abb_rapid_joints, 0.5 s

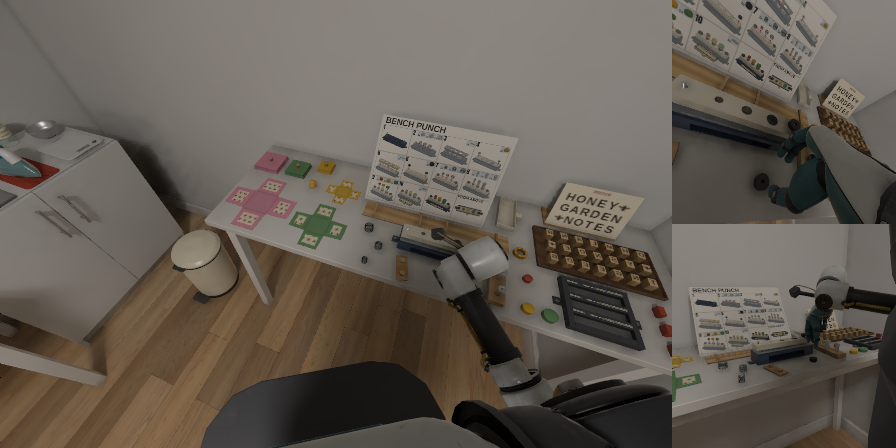R joints -9 28 111 -5 -81 61, 373 -424 876, 0 0 -100, 62 -78 0, 39, tips 15 20 125, 24 74 125, 7 74 125, -10 40 66, -21 39 60. Torso joints 419. Base. Camera 68 -18 1517, 63 -10 -77, -17 -99 0
MoveAbsJ [-9.3,27.5,111.3,-4.9,-81.1,61.1], vmax, fine, tool0;
g_MoveTo 39.2;
Set_thumb [14.6,19.9,124.7];
Set_index [24.1,74.2,125.4];
Set_middle [6.7,74.0,125.5];
Set_ring [-9.8,40.2,65.9];
Set_little [-21.0,38.6,59.7];
Set_torso [418.8];
Set_base [0.0,0.0,0.0];

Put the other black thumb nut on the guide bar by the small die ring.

MoveAbsJ [-10.7,24.8,108.0,-7.5,-75.9,60.1], vmax, fine, tool0;
g_MoveTo 38.8;
Set_thumb [14.7,19.7,124.7];
Set_index [24.0,74.2,125.3];
Set_middle [6.6,74.0,125.5];
Set_ring [-9.9,40.2,65.8];
Set_little [-20.7,38.6,59.7];
Set_base [-0.1,0.1,0.0];
